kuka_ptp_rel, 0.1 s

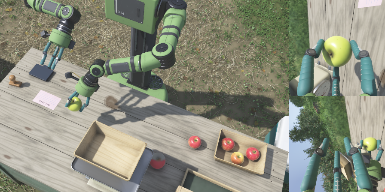R joints 87 47 -73 126 -141 89 147, 568 -162 338, 86 -3 -51, -49 -29 -82, 40. L joints 96 16 -109 86 -113 45 21, 609 -44 155, 51 -33 -79, -80 -51 -30, 66. Torso joints 734. Camera 1114 449 1318, -50 -16 -85, -40 91 6

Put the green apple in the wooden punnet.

L: PTP_REL {A1 1.74, A2 1.34, A3 1.00, A4 -0.16, A5 2.16, A6 1.80, A7 -0.94}
L: GRIP(60.2)
